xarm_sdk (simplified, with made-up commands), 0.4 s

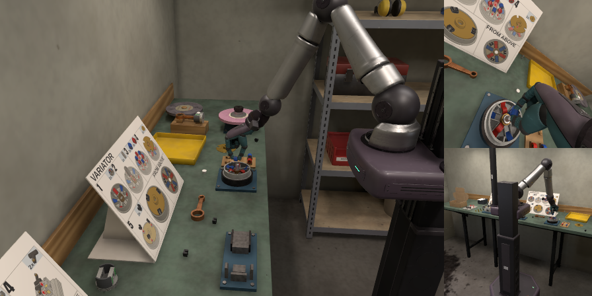R 493 -223 108, 0 0 -100, 97 -24 0, 3, tips 15 33 124, 16 57 126, 6 45 63, -10 43 55, -22 42 51. Base. Camera 443 925 709, 8 -89 -44, -100 -9 0
arm.set_servo_cartesian([493.4, -223.3, 107.9, -179.9, 0.0, 76.0])
arm.set_gripper_position(25)
arm.move_thumb(14.8, 33.2, 123.9)
arm.move_index(15.9, 57.1, 125.5)
arm.move_middle(6.5, 45.0, 62.6)
arm.move_ring(-9.9, 43.3, 55.4)
arm.move_little(-21.9, 41.9, 50.8)
base.move(0.0, 0.0, 0.0)

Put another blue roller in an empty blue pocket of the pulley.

arm.set_servo_cartesian([489.7, -202.8, 81.8, -179.9, 0.0, 86.8])
arm.set_gripper_position(0)
arm.move_thumb(16.0, 44.0, 121.0)
arm.move_index(17.6, 45.1, 120.8)
arm.move_middle(6.5, 45.0, 62.5)
arm.move_ring(-10.1, 43.6, 55.2)
arm.move_little(-21.3, 41.1, 51.3)
